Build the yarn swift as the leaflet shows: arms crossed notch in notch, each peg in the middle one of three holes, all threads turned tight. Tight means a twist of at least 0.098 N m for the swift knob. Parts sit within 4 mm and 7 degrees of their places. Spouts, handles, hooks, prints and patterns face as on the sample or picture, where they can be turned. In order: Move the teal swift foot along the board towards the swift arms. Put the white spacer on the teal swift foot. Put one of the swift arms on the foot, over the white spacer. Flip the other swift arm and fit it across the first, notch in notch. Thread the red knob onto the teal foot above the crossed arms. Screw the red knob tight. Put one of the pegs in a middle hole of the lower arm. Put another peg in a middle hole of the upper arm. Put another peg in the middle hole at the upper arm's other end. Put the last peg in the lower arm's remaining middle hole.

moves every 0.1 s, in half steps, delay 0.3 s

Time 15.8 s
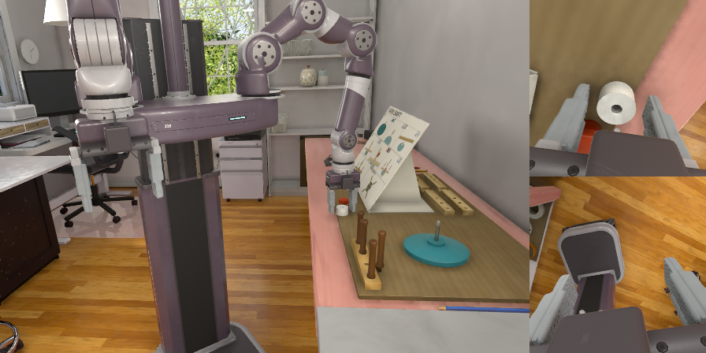C519 R443553379500600499414500448094e431432406 L557616510500600500401500486059e563490511

hold
hold
hold
hold
L497490499500500500493
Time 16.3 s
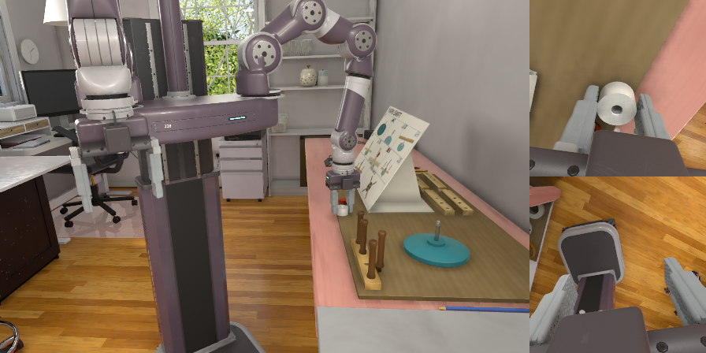C519 R443553379500600499414500448094e431432406 L557617510500600500401500486036e563490511

L497482499
L499470498500500500504
L502458496
L509456485
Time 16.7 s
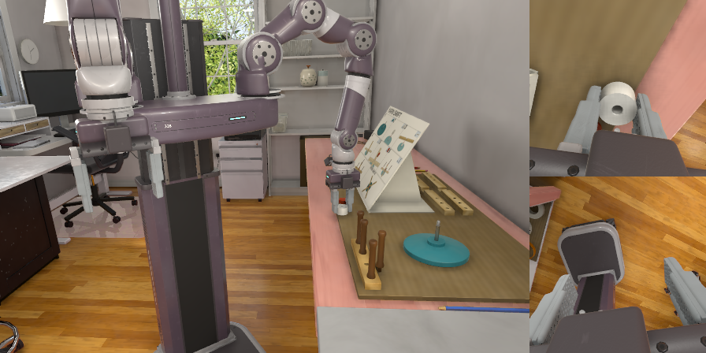C519 R443553379500600499414500448094e431432406 L557615510500600500401500486036e562489511

L520462468500502500500
L535468447
L545474430500504500500
L552476421500504500500
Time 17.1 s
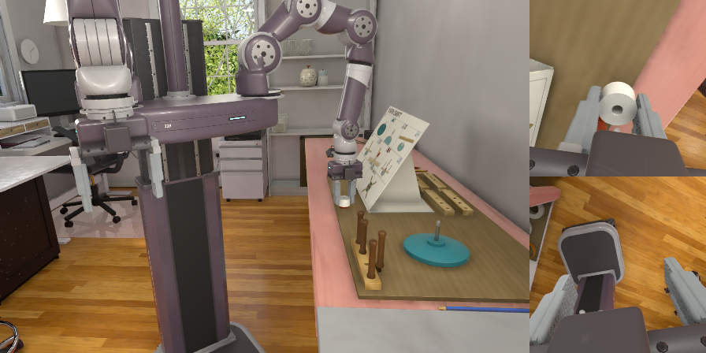C519 R443553379500600499414500448094e431432406 L558607508500600500401500486036e562481509

L553478423498504501500
Re498500501 L548480431498504501500e520484439
L542480440499504498500
L539484446499504498500
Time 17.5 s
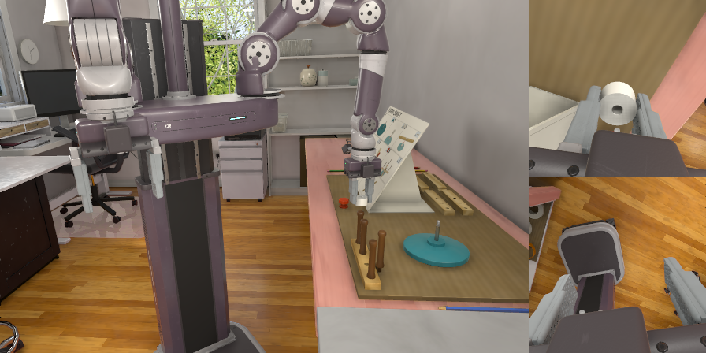C519 R443553379500600499414500448094e431432406 L569602492500600501401500488036e563475494

L532486458
L522488467500502500500
L516490473
L516492473500502500500
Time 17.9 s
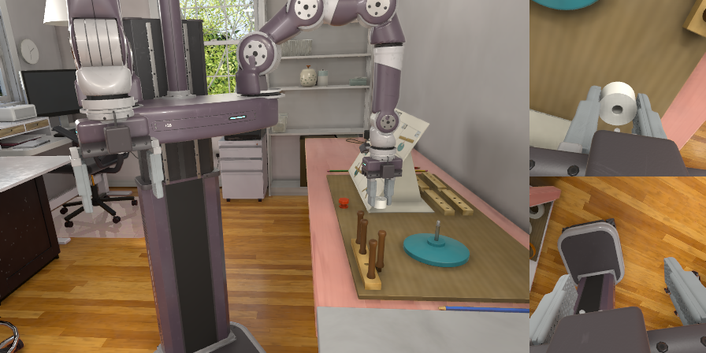C519 R443553379500600499414500448094e431432407 L578598480500600500400500491036e566472482

L516492473
L524488463500502500500
L539482442500504500500
L548478426500504500500
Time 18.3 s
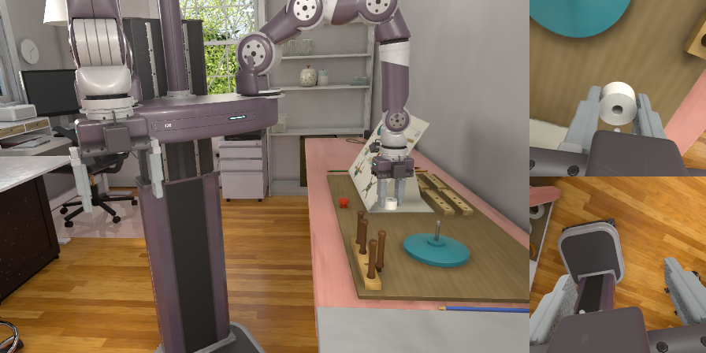C519 R443553379500600499414500448094e431432407 L582597473500600500400500493036e566472477

L553476420499504498500
L552476421499504498500
L549476425499504498500
L541480438497504499500
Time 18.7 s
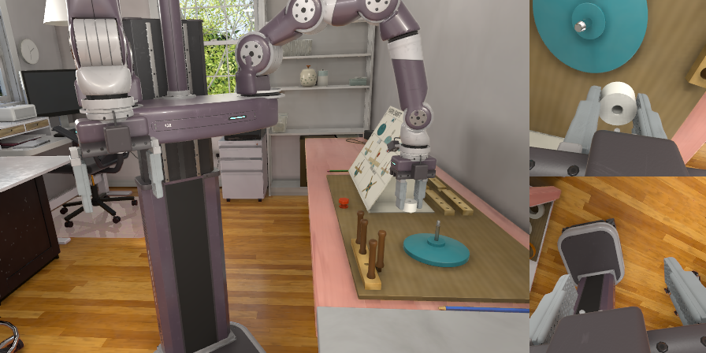C519 R443553379500600499414500448094e431432407 L591593460500600501400500495036e565472470

L528486455
L516490473499502498500
hold
Le507498493
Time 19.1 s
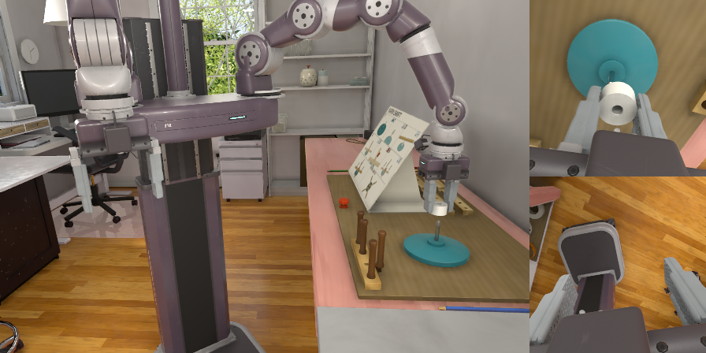C519 R443553379500600499414500448094e431432407 L601589445500600501400500498036e564475462

hold
hold
L498498501
L498500504
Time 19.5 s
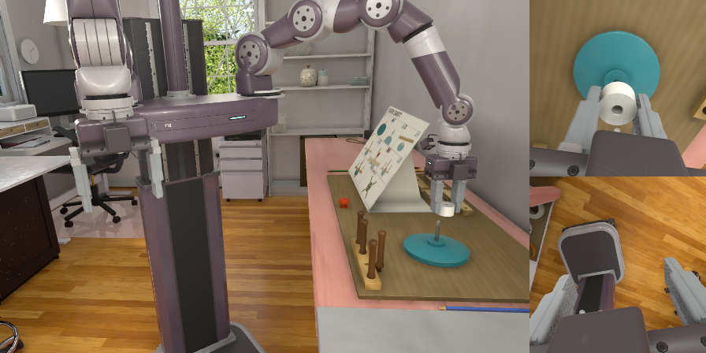C519 R443553379500600499414500448094e431432407 L603588442501600500400501499036e564476460

L498502508
L497506514
L496512519
L497516521500500500500
L496518519
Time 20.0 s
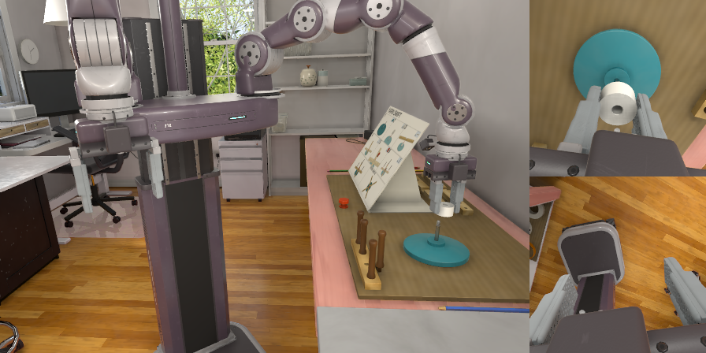C519 R443553379500600499414500448094e431432407 L603589444500600500400500498036e564476461

L497518514
L497518507
L498518501
L498522501
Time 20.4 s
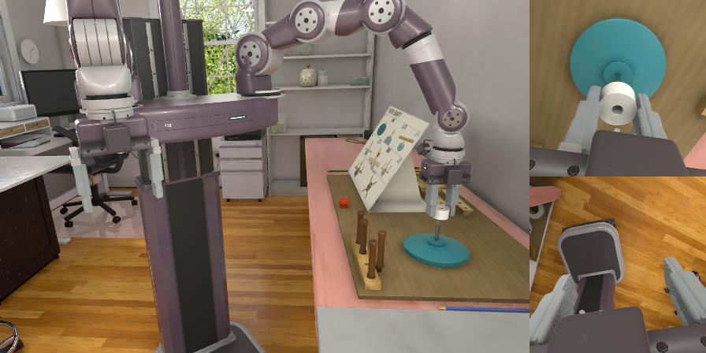C519 R443553379500600499414500448094e431432407 L602593448500600500400500498036e565478463

L498526501
L498532501
L498536501
L498536501
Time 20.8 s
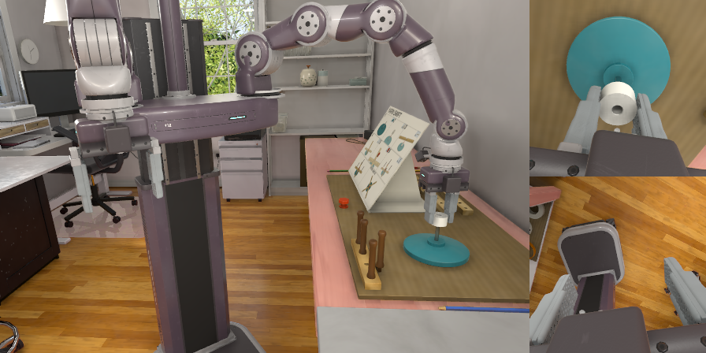C519 R443553379500600499414500448094e431432407 L603598448500600501400500498036e566482463

L498530501
L498520501
L498510501
hold
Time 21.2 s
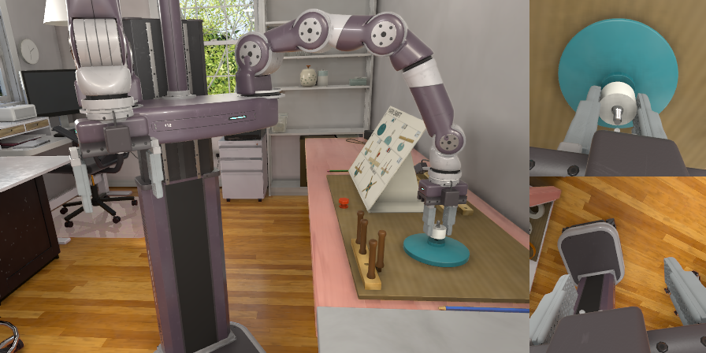C519 R443553379500600499414500448094e431432407 L603606448500600501400500498036e567489462

hold
hold
L498498501500500500518
hold
hold
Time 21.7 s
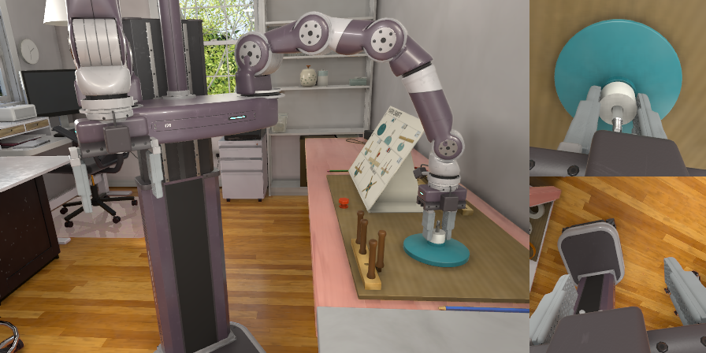C519 R442553379500600499414500448094e431432407 L603608448500600500400500498036e567492462

L498498501
L498494501
L498486501
L498476501
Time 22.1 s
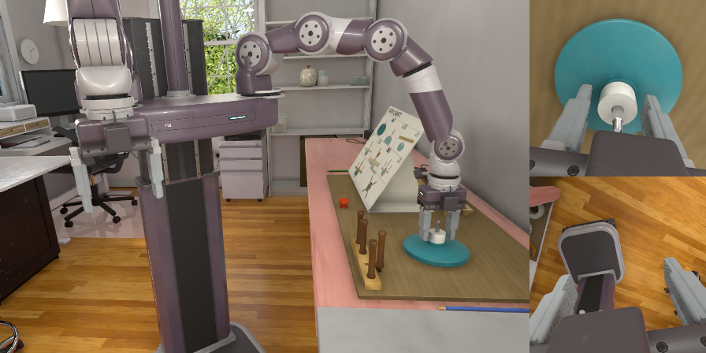C519 R443553379500600499414500448094e431432407 L603608448500600501400500498054e568492462

L497462499
L497452499
L497446502
L497444502
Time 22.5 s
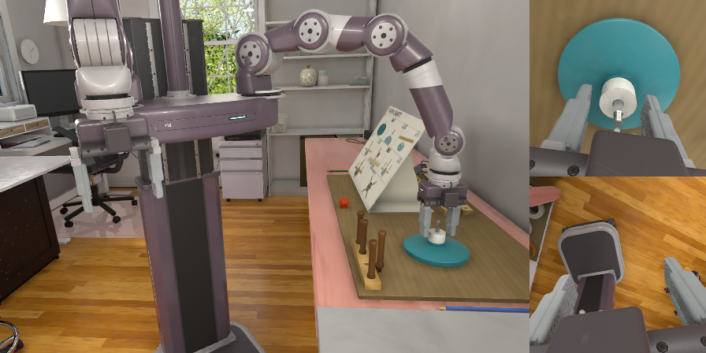C519 R443553379500600499414500448094e431432407 L603605448500600500400500498054e567490462

L498440501
L498444501
L498456501
L498472501
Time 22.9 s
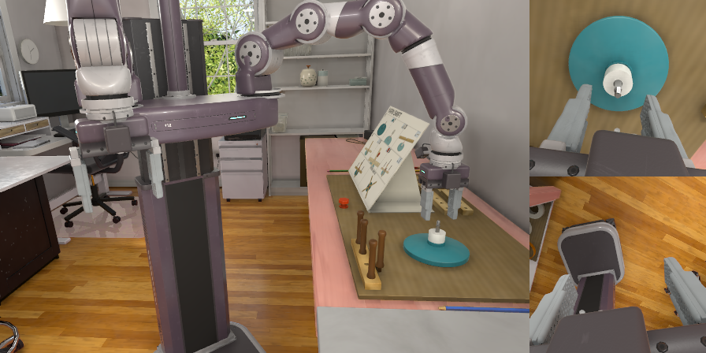C519 R443553379500600499414500448094e431432407 L603593448501600500400501498054e566480463

hold
hold
hold
hold
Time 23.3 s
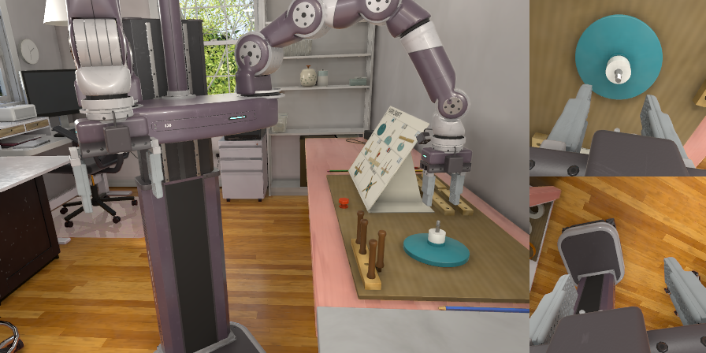C519 R443553379500600499414500448094e431432407 L603585448500600500400500498054e564472464

B499501498
B494505493
B486510486
B478516477
B471521469
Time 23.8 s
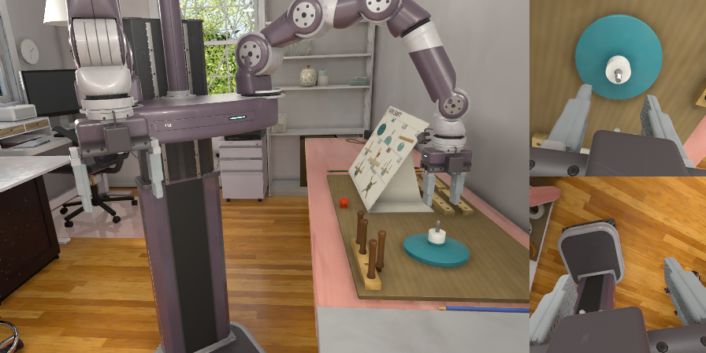C519 R442553379500600499414500449094e431432407 L603585448500600501400500499054e564472464

B465526462
L499498503 B460531456
B455535450
B452537447
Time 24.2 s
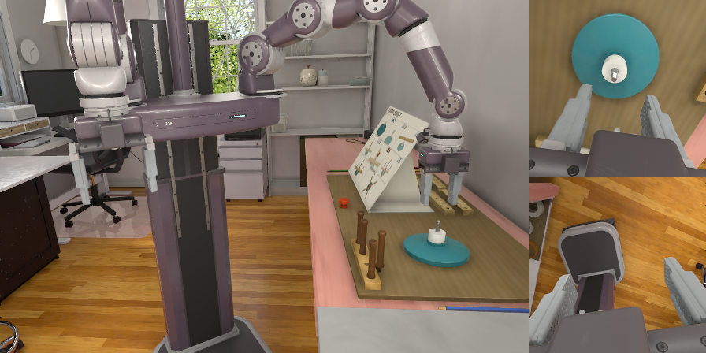C519 R436553390500600500411500454094e427432419 L601585448500600501400500505054e564472467

B449540443
B447542441
B446543440
B446543441
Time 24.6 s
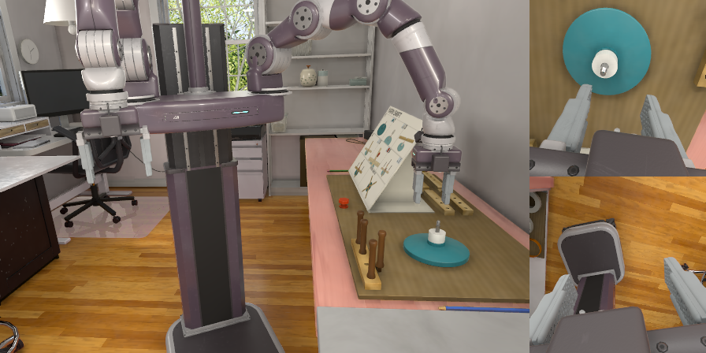C519 R426553417500600500405500468094e421432447 L598585450500600501402500520054e563472474

B448541443
B450539444
B454536449
B459532454
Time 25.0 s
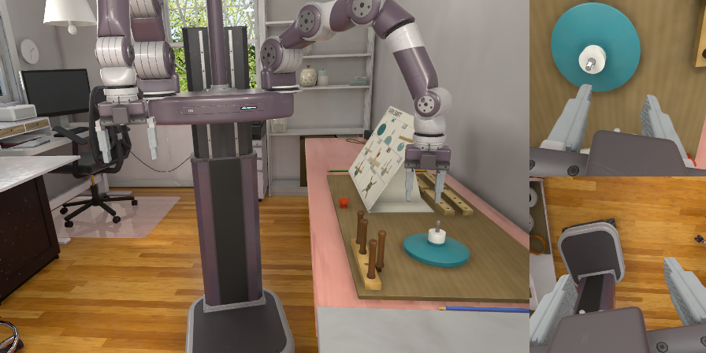C519 R420553452500600499401500486094e420432481 L594585454500600500407500537054e565472483

B463528459
B469523466
B476518474
B483513482
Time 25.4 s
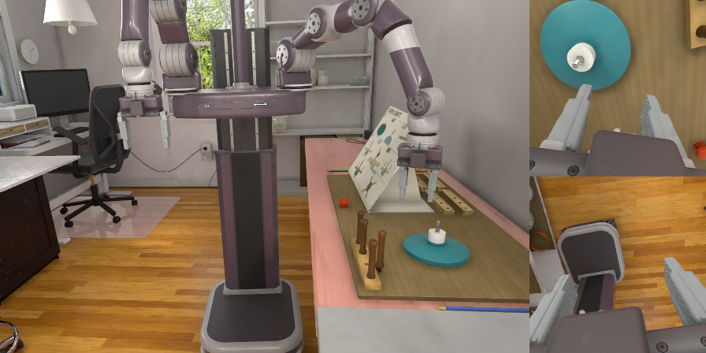C519 R419553482500600499400500501094e424432511 L592585457500600500414500551054e567472490

B491507490
hold
hold
hold
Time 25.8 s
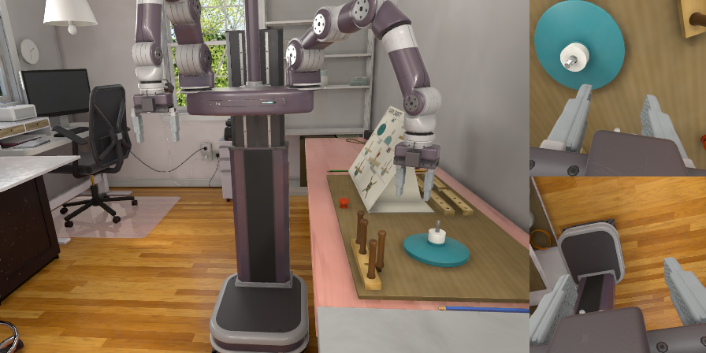C519 R421553498500600499400500510094e428432527 L591585458500600500419500558054e569472494

hold
hold
L514498510500498500493
L530500517500496500500
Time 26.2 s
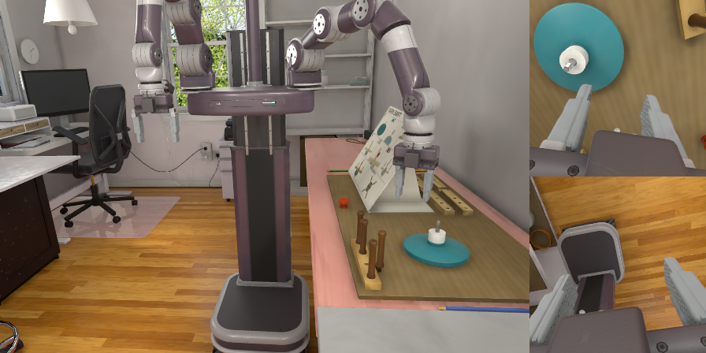C519 R421553498500600500401500510094e429432528 L590585458501600501419500559054e569472494

L553502527500492500500
L573502536500488500500
L587502542500488500500
L591502546499486498500
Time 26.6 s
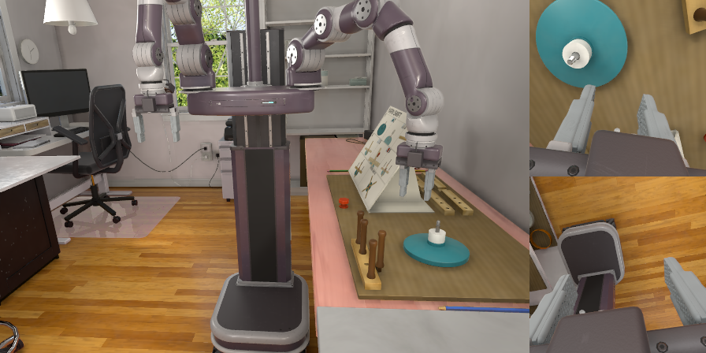C519 R421553499500600499401500510094e429432528 L594586460500600500418500558047e571473495

L593504547499486498500
L591502548500486500500
L580502553502486499500
L569504563501486497500
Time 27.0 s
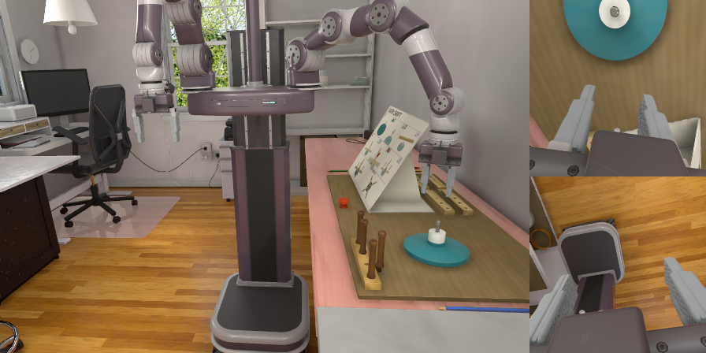C519 R421553499500600500401500510094e429432528 L612587468500600500413500550047e582476501

L556504576499488498500
L543504589499488498500
L534504597501486497500
L531504599502486499500
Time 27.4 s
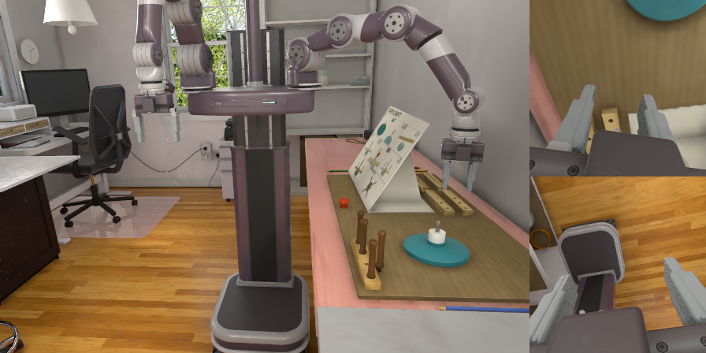C519 R421553499500600500401500510094e429432528 L630588480500600500409500540047e593480510

L531504599500486500500
L530506598500486500500
L530506598502486499500
L526506600502488499500
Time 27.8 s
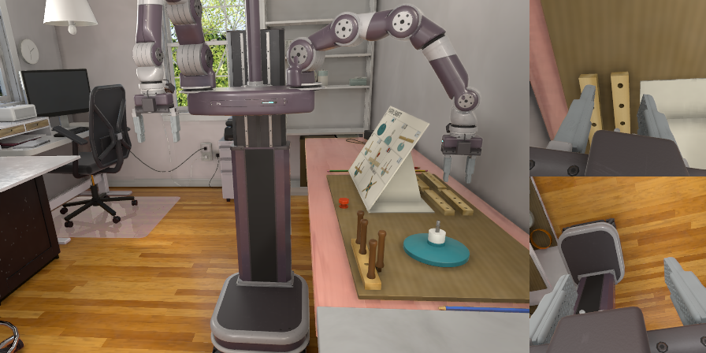C519 R421553499500600500401500510094e429432528 L639589500500600500405500531047e600478521

L516508599502488499500
L503512596502486499500
L486516592500486500500
L476518585500488500500
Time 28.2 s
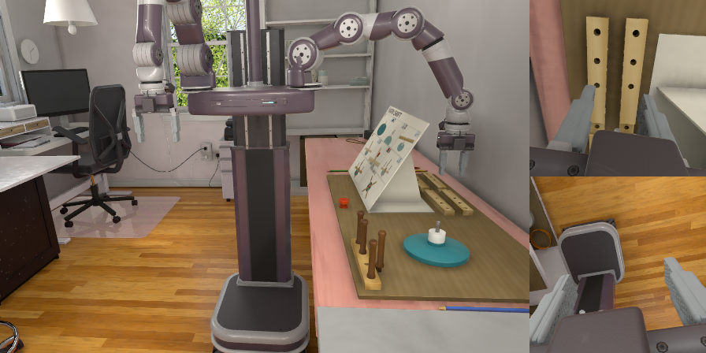C519 R421553499500600500401500510094e429432528 L645591519500600500402500522047e605478534

L478514562502492499500
L483510540502494499500
L491502520
L494500506
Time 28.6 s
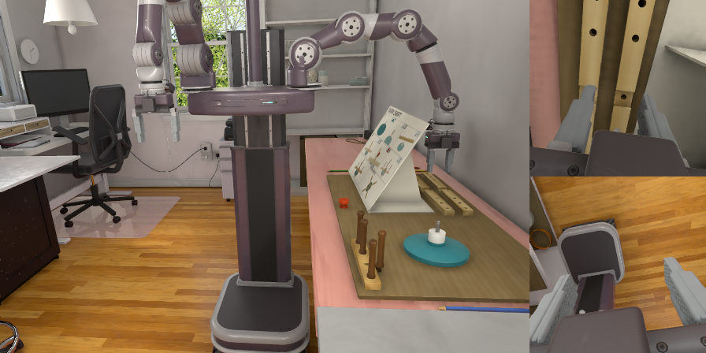C519 R421553499500600499401500510094e428432528 L644595541500600499401500511047e608478547

hold
hold
hold
hold
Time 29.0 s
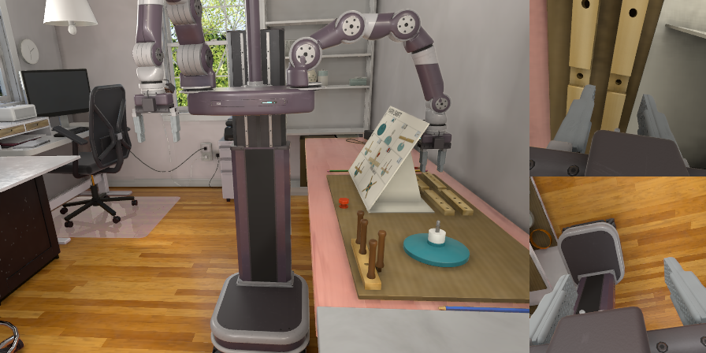C519 R421553499500600499401500510094e429432528 L641596547501600500400501509047e608478550

hold
L497496499
hold
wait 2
L499508498
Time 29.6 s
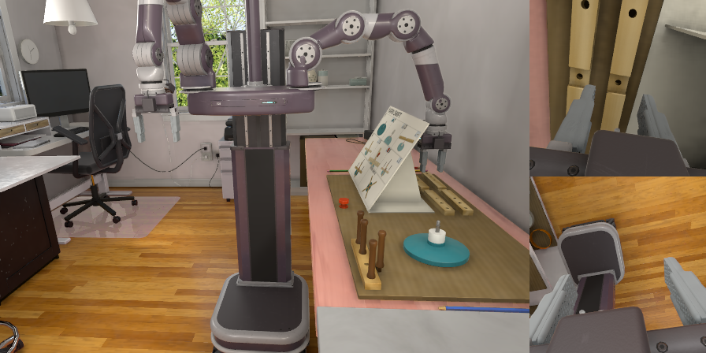C519 R421553499500600499401500510094e429432528 L641596547500600500400500509047e608478550

L497520495
L495538489501498502500
L495550484
L494554487
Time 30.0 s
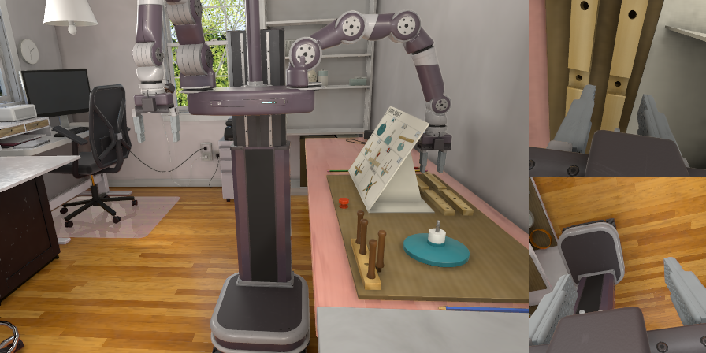C519 R421553499500600499401500510094e429432528 L641598546500600500400501509047e608478550

L495552492
L497546495
L497538499
L498526501
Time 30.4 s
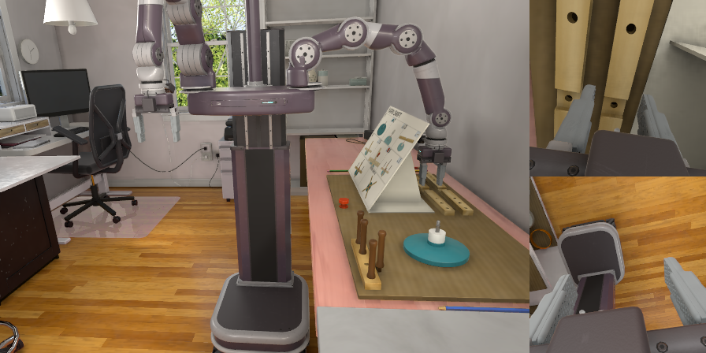C519 R421553499500600499401500510094e429432528 L641609543499600501400499508047e609488547

L498514501
L498506501
hold
hold
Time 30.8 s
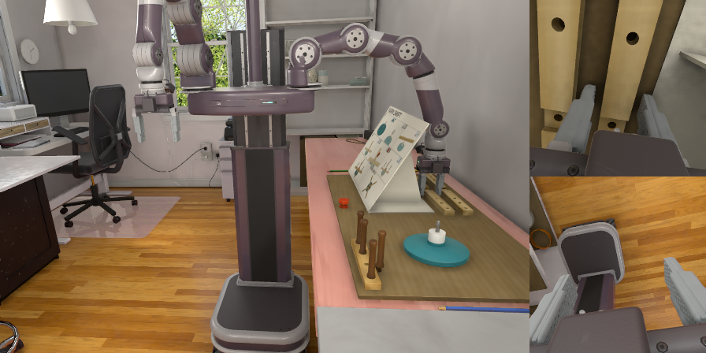C519 R421553499500600499401500510094e429432528 L640617543499600500400499508047e610497547

hold
L498496501500500500477
hold
hold
hold
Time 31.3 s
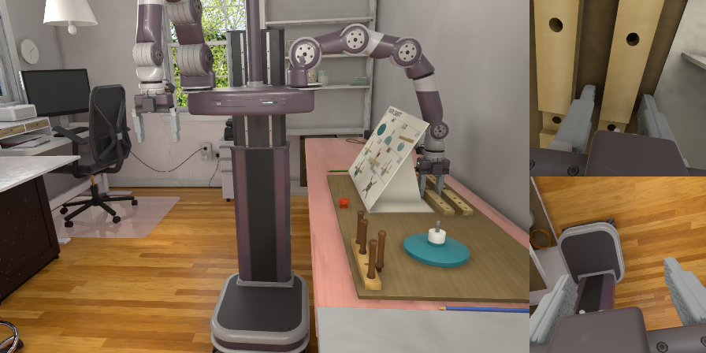C519 R421553499500600499401500510094e429432528 L640617543500600500400500508047e610498547

L500494500
L500486500499500498492
L498474501
L497460499500500500500
L497452485501502502500
